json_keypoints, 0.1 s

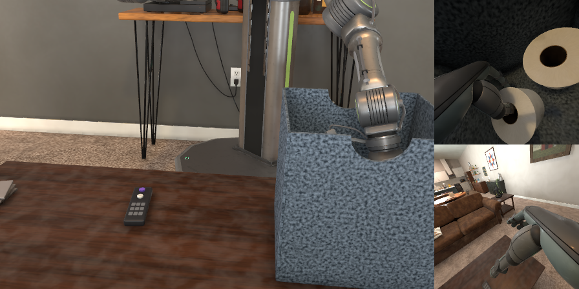R 705 86 690, 21 70 -68, 97 -22 8, 114, tips 18 -13 147, 25 124 148, 5 125 149, -15 125 145, -33 123 122. L 393 869 81, -28 -13 -95, -50 -83 26, 34, tips 17 -30 148, 25 -83 149, 5 -80 148, -15 -77 145, -33 -80 130. Camera 1139 1248 567, -58 -72 -38, -78 62 1
{"right": {"points": [679.2, 1.5, 771.1, 639.4, 100.6, 684.5, 769.9, 71.4, 695.1], "thumb": [17.8, -12.7, 147.0], "index": [25.1, 124.1, 148.4], "middle": [4.7, 124.7, 149.1], "ring": [-14.9, 125.1, 144.7], "little": [-33.4, 123.0, 122.4]}, "left": {"points": [426.2, 884.0, 195.2, 379.5, 846.2, 87.9, 406.4, 891.1, 74.0], "thumb": [17.2, -29.7, 148.0], "index": [24.5, -83.2, 149.2], "middle": [4.8, -80.2, 148.1], "ring": [-14.9, -76.8, 144.8], "little": [-33.1, -79.6, 130.2]}}

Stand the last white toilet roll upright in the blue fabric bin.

{"right": {"points": [679.0, 1.5, 771.3, 639.1, 100.6, 684.7, 769.7, 71.4, 695.3], "thumb": [17.7, -12.6, 147.0], "middle": [4.7, 124.6, 149.1]}, "left": {"points": [425.4, 883.2, 216.9, 374.4, 838.2, 111.8, 409.8, 897.2, 93.5], "thumb": [17.2, -19.7, 148.0], "index": [24.5, -92.2, 149.2], "middle": [4.8, -90.2, 149.1], "ring": [-14.9, -90.8, 144.8], "little": [-33.1, -92.6, 130.2]}}
